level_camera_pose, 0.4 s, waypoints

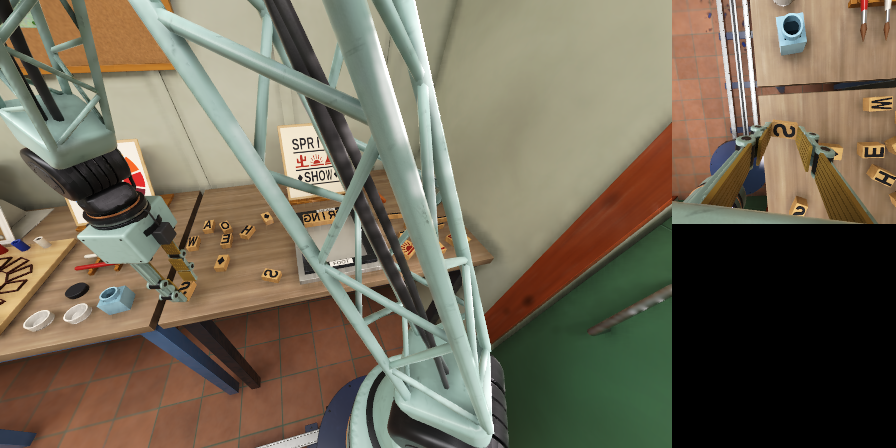R -396 511 320, 0 100 0, -2 0 100, 49. Base. Head -29 43. Camera 584, 0 68 73, 100 0 0
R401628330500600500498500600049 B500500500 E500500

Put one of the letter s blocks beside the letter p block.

R417618341500600500495500600041 E501500
